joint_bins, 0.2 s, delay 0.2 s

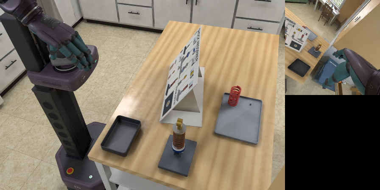R joints 67 6 7 71 31 83 -58, 362 -319 518, 0 0 -100, 100 0 0, 96, tips 15 -12 123, 21 106 124, 4 106 125, -13 107 122, -28 104 102. Torso joints 748. Base. Camera 748 -776 930, -27 65 -71, 95 31 -7

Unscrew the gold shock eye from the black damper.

128 127 128 129 128 128 128 255 128 128 128 128 128 128 128 128 128 128 128 128 128 128 128 128 136 113 124
